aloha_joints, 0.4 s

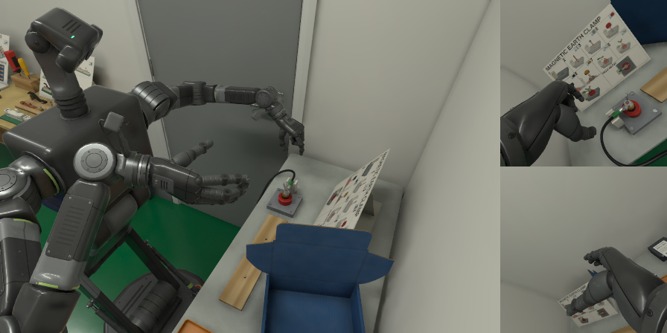R joints 79 36 -47 135 -141 82 -33, 423 -16 565, 40 90 -13, 90 -42 -14, 96, tips 15 -12 123, 21 106 124, 4 106 125, -13 107 122, -28 104 102. L joints -30 64 37 103 81 -53 -17, 386 522 204, 17 -3 -99, -97 17 -17, 40, tips 15 -9 125, 15 -84 125, 6 -43 74, -10 -41 66, -22 -39 60. Torso joints 386. Base. Camera 678 -413 962, -34 67 -66, 89 45 0
[-0.528, 1.111, 0.644, 1.793, 1.419, -0.924, -0.298, 0.41, 0.015, -0.009, 0.125, 0.015, -0.084, 0.125, 0.006, -0.043, 0.074, -0.010, -0.041, 0.066, -0.022, -0.039, 0.060, 1.375, 0.630, -0.824, 2.363, -2.461, 1.426, -0.571, 1.00, 0.015, -0.012, 0.123, 0.021, 0.106, 0.124, 0.004, 0.106, 0.125, -0.013, 0.107, 0.122, -0.028, 0.104, 0.102, 0.386, 0.000, 0.000, 0.000]

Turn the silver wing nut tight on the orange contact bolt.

done
